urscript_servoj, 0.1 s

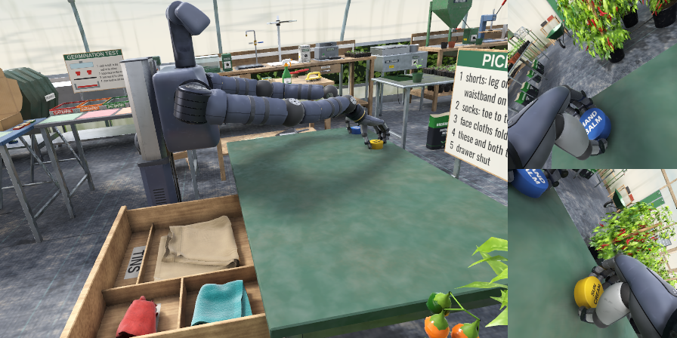R joints 74 -12 -70 25 32 -49 22, 771 30 839, 19 -23 -96, 93 35 10, 50, tips 15 16 124, 21 80 125, 4 80 125, -12 74 122, -27 76 109. L joints 75 27 -78 46 64 -43 26, 786 249 838, 10 -9 -99, -100 -1 -10, 50, tips 15 -13 124, 21 -78 125, 4 -78 126, -12 -71 122, -27 -74 109. Torso joints 631. Base. Camera 139 -1234 1317, 8 92 -38, 99 -13 -9
servoj([1.2980, -0.2047, -1.2143, 0.4368, 0.5616, -0.8622, 0.3852]) # right
rq_move(123) # right
set_thumb([0.015, 0.016, 0.124]) # right
set_index([0.021, 0.080, 0.125]) # right
set_middle([0.004, 0.080, 0.125]) # right
set_ring([-0.012, 0.074, 0.122]) # right
set_little([-0.027, 0.076, 0.109]) # right
servoj([1.3060, 0.4674, -1.3570, 0.7979, 1.1110, -0.7485, 0.4620]) # left
rq_move(123) # left
set_thumb([0.015, -0.013, 0.124]) # left
set_index([0.021, -0.078, 0.125]) # left
set_middle([0.004, -0.078, 0.126]) # left
set_ring([-0.012, -0.071, 0.122]) # left
set_little([-0.027, -0.074, 0.109]) # left
set_torso([0.631])
set_base([0.000, 0.000, 0.0000])

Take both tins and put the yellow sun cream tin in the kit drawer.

servoj([1.3000, -0.1981, -1.2441, 0.4468, 0.5795, -0.8583, 0.4004]) # right
rq_move(163) # right
set_thumb([0.016, 0.030, 0.122]) # right
set_index([0.021, 0.071, 0.124]) # right
set_middle([0.004, 0.076, 0.124]) # right
servoj([1.3060, 0.4697, -1.3634, 0.8017, 1.1117, -0.7435, 0.4671]) # left
rq_move(162) # left
set_thumb([0.015, -0.021, 0.123]) # left
set_index([0.021, -0.074, 0.125]) # left
set_middle([0.004, -0.072, 0.124]) # left
set_torso([0.648])
set_base([0.000, 0.000, -0.0004])
